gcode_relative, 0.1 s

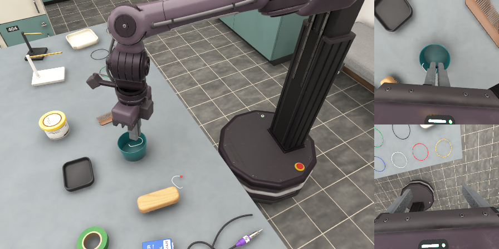R 550 -347 1071, 0 0 -100, 0 -100 0, 110. L 680 265 921, 10 1 -99, -61 -79 -7, 5. Camera 698 740 1467, -21 -63 -75, -94 33 -1

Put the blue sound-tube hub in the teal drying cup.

T2 G91 G1 X1.1 Y0.1 Z-9.0 A0.0 B0.0 C0.0 S4.8
